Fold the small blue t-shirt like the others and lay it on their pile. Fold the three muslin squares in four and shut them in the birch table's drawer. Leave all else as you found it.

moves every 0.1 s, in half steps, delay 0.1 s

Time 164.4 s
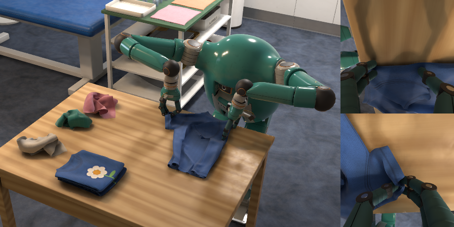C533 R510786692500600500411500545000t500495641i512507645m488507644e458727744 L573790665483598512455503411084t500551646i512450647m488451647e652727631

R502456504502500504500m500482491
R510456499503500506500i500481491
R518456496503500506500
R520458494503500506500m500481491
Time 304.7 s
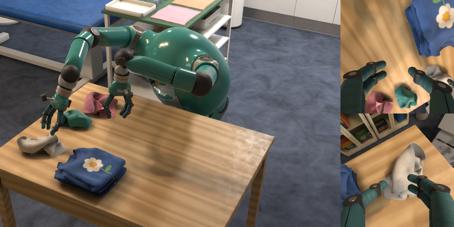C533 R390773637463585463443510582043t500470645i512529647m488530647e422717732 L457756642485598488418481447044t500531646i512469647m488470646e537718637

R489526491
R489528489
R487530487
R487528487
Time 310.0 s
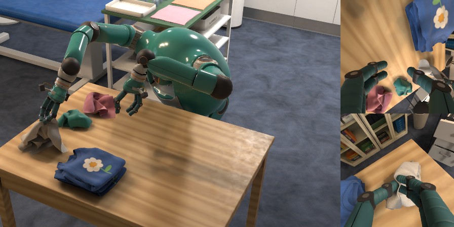C533 R387758638457579455444516582000t500495643i512507645m488507646e419707739 L465753645460591488425460447040t500529645i512472647m488472646e560720636

R512430519488496503500 L523492506497502516500t500498500i500501500m500501500
R512430521490496505500 L521494506499500516500t500494498i500504499m500504499
R514432521490496505500e487472539 L518494504499500516500t500499500i500501500m500501500
R516432523490496503500e477484540 L518494504497500516500
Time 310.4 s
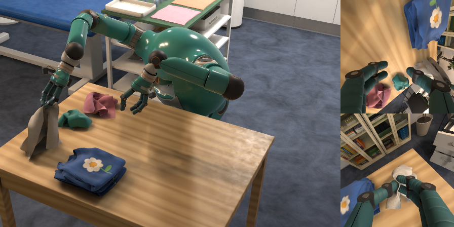C533 R390742642456573448441521578000t500495643i512506645m488507646e417698748 L470752646449585487430450448034t500525644i512474646m488474646e571721638

R514434523490498503500e475494536 L519494506497502516500
R514434525488498503500e475496536 L519494508499502516500
R516436525488496503500e475500534 L519496508499500514500
R518434527488496501500e477502532 L519496508499500512500
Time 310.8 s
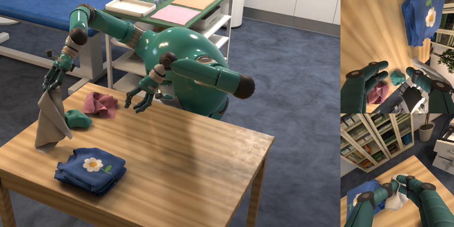C533 R393730646456568442440525576000t500495643i512506645m488507646e413697754 L473750648440579486436442450036t500527645i512474646m488474646e579722641

R520436528488496499500e476506528 L517496509501502512500
R520438528488496497500e476510526 L517496507501502512500
R523438530488496497500e482504526 L517496507501500510500
R525438532488496499500e486502525 L517496509501500510500
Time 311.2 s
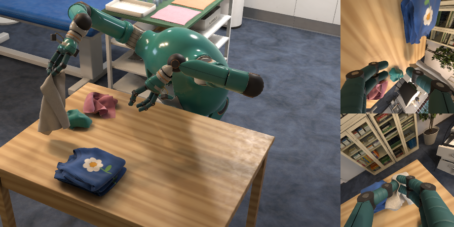C533 R397714653458562433437533570000t500495643i512506645m488507646e407699762 L477749649432572486442436450036t500527645i512474646m488474646e590722646

R527438534488496499500e488500523 L517496509501502510500
R527440534488496497500e492494525 L517496509499502510500
R525446530490496497500e493498517 L513496509499500510500
R520458524492498499500e493504511 L511498507501500508500
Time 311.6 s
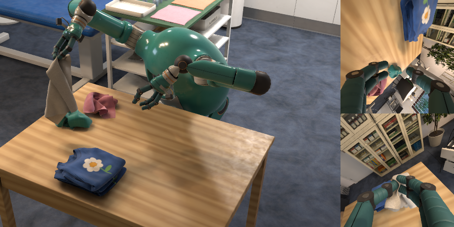C533 R403700660461556427436540565000t500495643i512506645m488507646e405698767 L480748652427567487446431451036t500527645i512474646m488474646e597722651

R511474515494498501500 L506500503501500506500
R505488508
R502498502
hold
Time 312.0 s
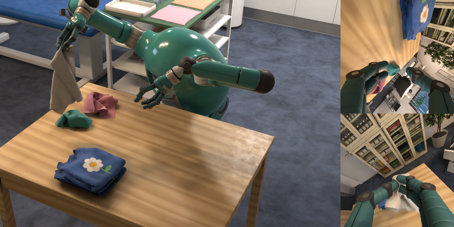C533 R405695663462553424435543563000t500495643i512506645m488507646e404698769 L481748652424564486449429451036t500527645i512474646m488474646e599722653

hold
hold
hold
hold
